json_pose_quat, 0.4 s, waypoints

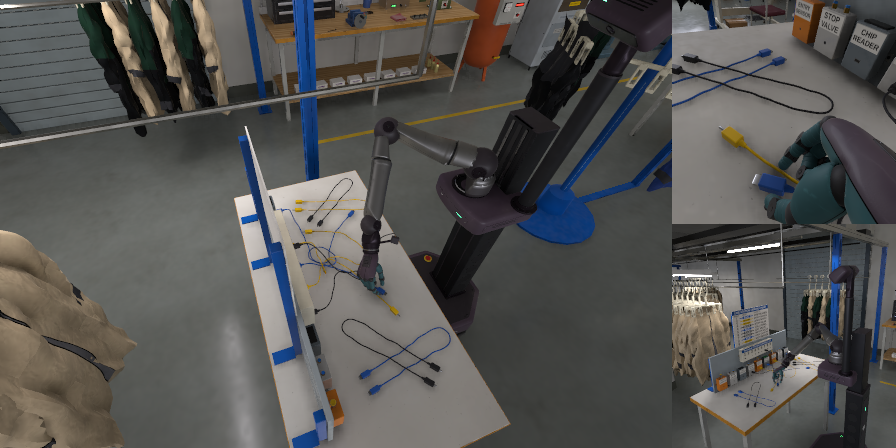R 497 178 28, -30 38 -87, 78 62 0, 16, tips 15 25 124, 15 69 125, 6 44 75, -10 40 66, -22 39 59. Base. Camera 863 679 1087, -23 -61 -76, -94 34 1
{"arm": {"position": [0.497, 0.178, 0.028], "rotation": [0.227, -0.420, -0.872, -0.111], "gripper": 0.016, "thumb": [0.015, 0.025, 0.124], "index": [0.015, 0.069, 0.125], "middle": [0.006, 0.044, 0.075], "ring": [-0.010, 0.040, 0.066], "little": [-0.022, 0.039, 0.059]}, "base": [0.000, 0.000, 0.000]}

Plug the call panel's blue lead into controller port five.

{"arm": {"position": [0.496, 0.178, 0.018], "middle": [0.006, 0.043, 0.074], "little": [-0.021, 0.039, 0.059]}}
